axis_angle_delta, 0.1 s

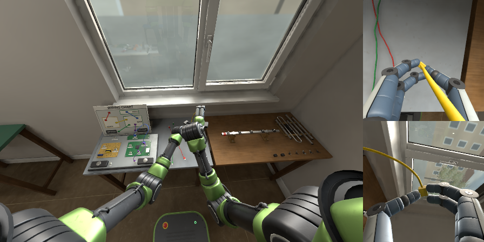R 627 -169 1179, 94 -34 0, 9 24 97, 9, tips 0 -14 129, 12 13 130, -12 13 130. L 638 -114 855, 32 -8 -94, 2 -100 9, 0, tips 0 7 142, 12 -15 148, -12 3 141. Base. Camera 113 -6 1668, 67 -5 -74, -7 -100 0

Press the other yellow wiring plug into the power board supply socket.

right position: 0.0 0.0 0.0; gripper: 0.0; thumb: 0.0 0.4 -0.3; index: 0.0 -0.4 -0.2; middle: 0.0 -0.5 -0.2
left thumb: 0.0 -2.3 -1.3; index: 0.0 3.3 -1.8; middle: 0.0 1.1 -0.7
base: 0.0 0.0 0.0
